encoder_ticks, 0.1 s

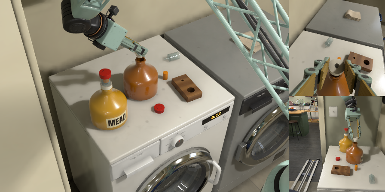R joints -25 40 101 -49 65 -42, 776 87 224, 10 -70 -70, -99 -14 0, 40. Torso joints 154. Camera -151 669 1020, 60 -40 -69, -55 -83 0
1769,2504,3200,1491,2786,1576,40,154

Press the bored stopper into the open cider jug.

1771,2501,3203,1494,2781,1573,30,154
